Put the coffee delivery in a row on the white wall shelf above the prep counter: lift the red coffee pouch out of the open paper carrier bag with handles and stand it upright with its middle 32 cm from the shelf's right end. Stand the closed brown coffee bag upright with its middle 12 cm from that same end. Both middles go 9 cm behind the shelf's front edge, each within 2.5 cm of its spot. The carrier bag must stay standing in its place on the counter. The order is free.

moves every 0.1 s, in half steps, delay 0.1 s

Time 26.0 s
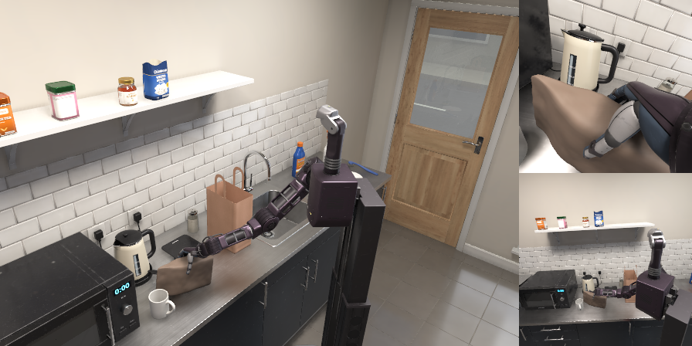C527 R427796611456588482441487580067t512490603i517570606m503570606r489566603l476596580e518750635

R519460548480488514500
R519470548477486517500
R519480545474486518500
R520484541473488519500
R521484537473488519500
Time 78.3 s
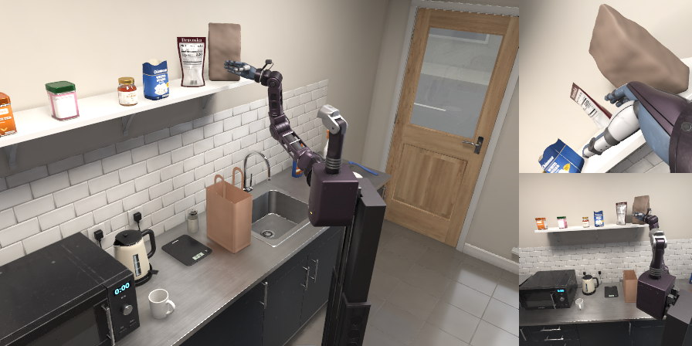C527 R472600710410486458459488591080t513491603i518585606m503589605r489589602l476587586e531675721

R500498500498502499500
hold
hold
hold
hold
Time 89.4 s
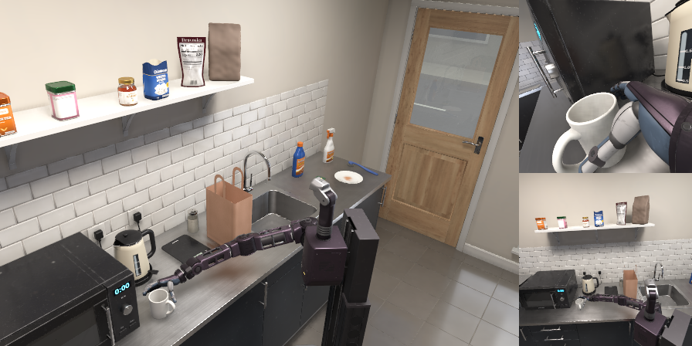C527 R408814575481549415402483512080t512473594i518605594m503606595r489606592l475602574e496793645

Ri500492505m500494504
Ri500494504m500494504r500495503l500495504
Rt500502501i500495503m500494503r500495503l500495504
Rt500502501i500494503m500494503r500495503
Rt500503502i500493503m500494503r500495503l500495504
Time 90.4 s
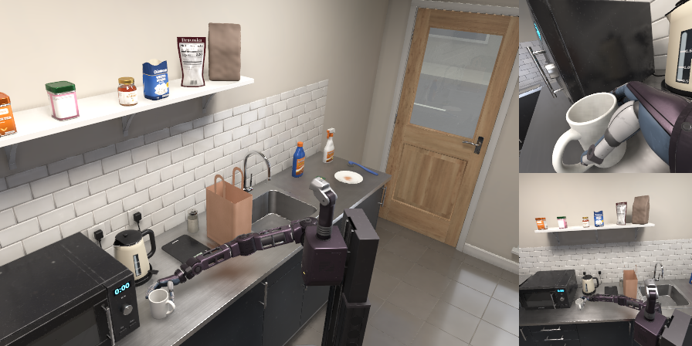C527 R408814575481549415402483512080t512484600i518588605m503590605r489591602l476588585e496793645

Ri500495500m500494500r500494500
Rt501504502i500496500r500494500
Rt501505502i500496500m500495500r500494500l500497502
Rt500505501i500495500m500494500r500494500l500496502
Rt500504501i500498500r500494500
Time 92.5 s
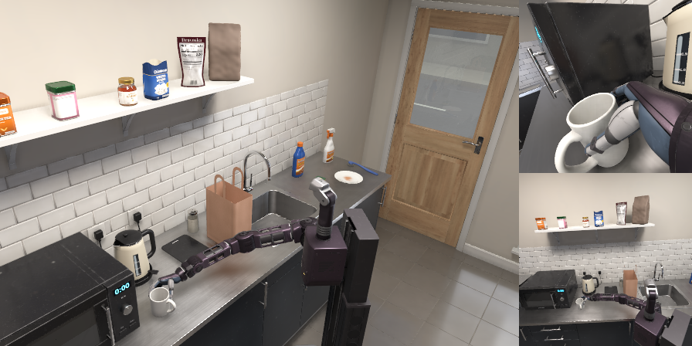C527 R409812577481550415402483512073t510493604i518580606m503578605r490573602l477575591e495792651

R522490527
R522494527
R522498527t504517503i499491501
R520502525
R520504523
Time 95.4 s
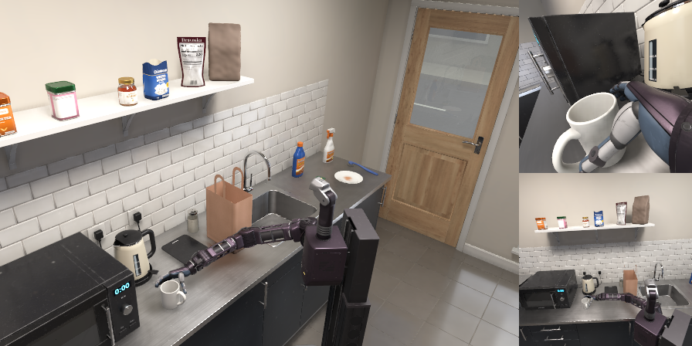C527 R417814589481549415402483512080t513476595i518602596m503603598r489603594l476598578e498800669

hold
R503498497
R503494497
R503486497e499482502
R501474498e499470502
R501462498e500460500
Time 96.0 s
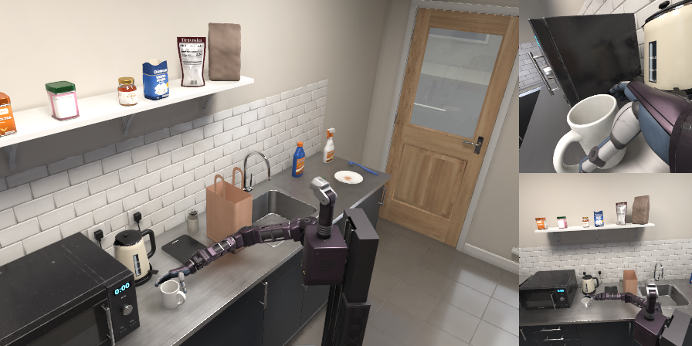C527 R417812589481549415402483512080t513476595i518602596m503603598r489603594l476598578e497798669

R503452500e500454500
R504440498e499448502
R503448497e499452502
R501456498e500458500
R501460498e500460500
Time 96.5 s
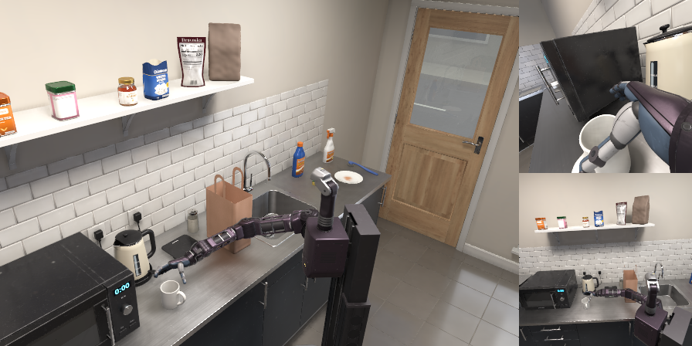C527 R417800589481549415402483512080t513476595i518602596m503603598r489603594l476598578e497786670

R501460498e500460500
R503462497e500462500
R504462498e500462500
R504458498e500458500
R501452498e500454500
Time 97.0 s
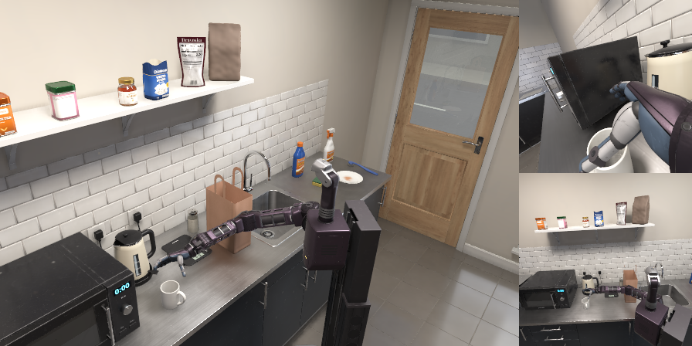C527 R417789589481549415402483512080t513476595i518602596m503603598r489603594l476598578e497776670

R501456498e500458500
R503460497e500462500
R504464498e500464500
R504462498e500462500
R501462498e501462498
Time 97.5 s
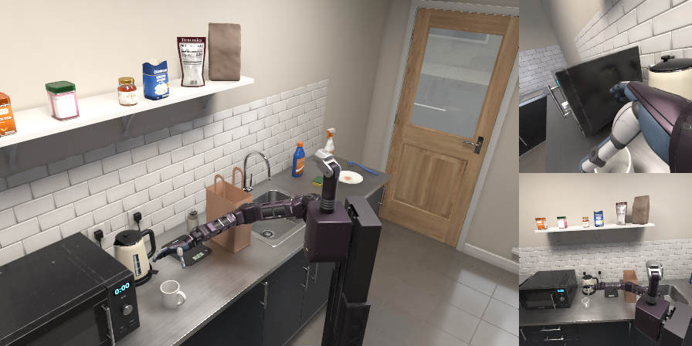C527 R417779589481549415402483512080t513476595i518602596m503603598r489603594l476598578e497766670

R501470498e503464497
R503484497
hold
hold
hold
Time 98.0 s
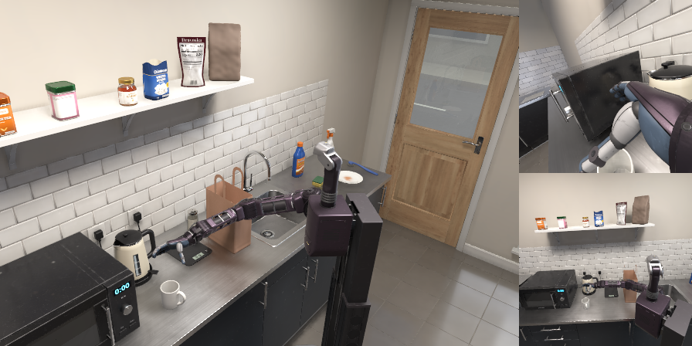C527 R417774589481549415402483512080t513476595i518602596m503603598r489603594l476598578e497759669

hold
hold
hold
hold
hold
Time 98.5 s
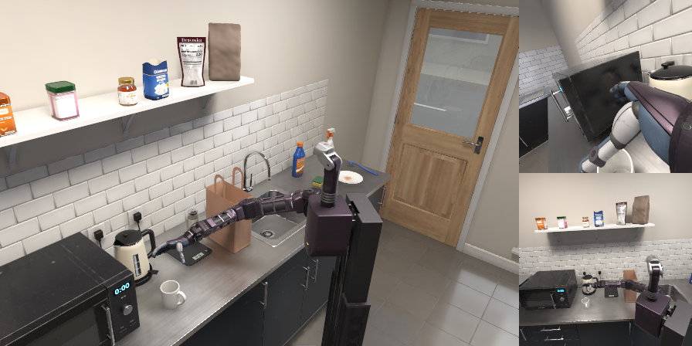C527 R417774589481549415402483512080t513476595i518602596m503603598r489603594l476598578e497759669

hold
hold
hold
hold
hold
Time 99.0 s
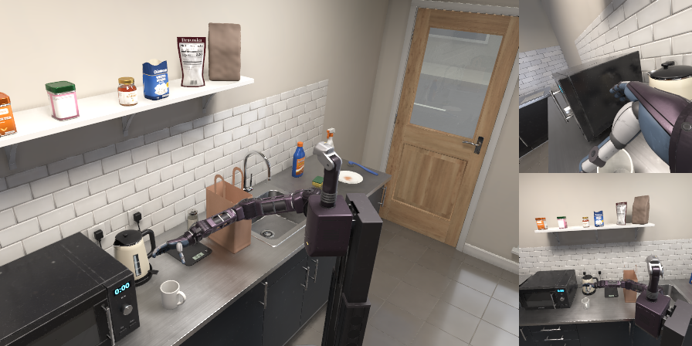C527 R417774589481549415402483512080t513476595i518602596m503603598r489603594l476598578e497759669

done
